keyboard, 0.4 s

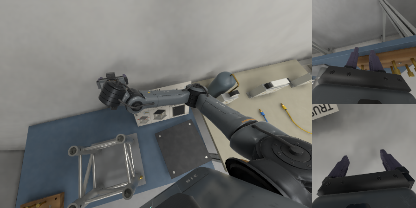R -209 454 309, -32 63 71, -94 -16 -28, 94. L -611 834 -447, 0 90 43, -97 -10 21, 34. Base. Camera 1613, 0 93 36, 100 0 0

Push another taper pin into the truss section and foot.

L> r64 w47 i14 e2 l8
